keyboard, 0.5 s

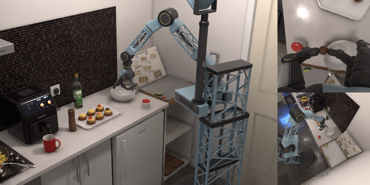R -86 1207 2683, 0 100 0, -87 0 49, 24, tips 0 -25 158, 30 109 169, 0 22 160, -30 108 169. Camera 1354, 0 42 91, 100 0 0

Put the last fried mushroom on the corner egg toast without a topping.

> a92 f12 s80 x15
